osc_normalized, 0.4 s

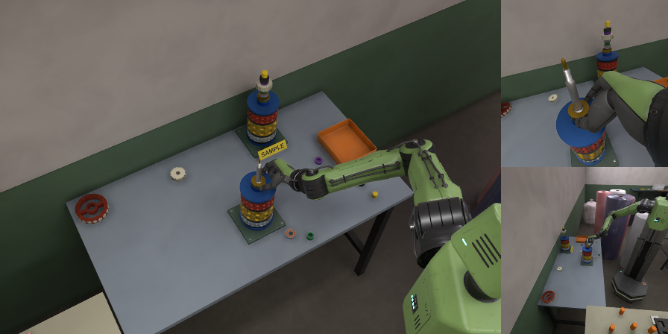R 444 -522 234, 66 4 -75, 6 -100 1, 20, tips 14 23 124, 15 71 124, 6 45 62, -10 43 55. Base. Camera 465 398 1590, 1 -58 -81, -100 -4 2

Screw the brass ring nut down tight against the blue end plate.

[0.008, 0.006, -0.001, 0.021, 0.032, -0.180, 0.90, -0.001, 0.008, -0.004, -0.001, 0.013, 0.012, 0.000, 0.000, 0.000, 0.000, 0.000, 0.000, 0.000, 0.000, 0.000]
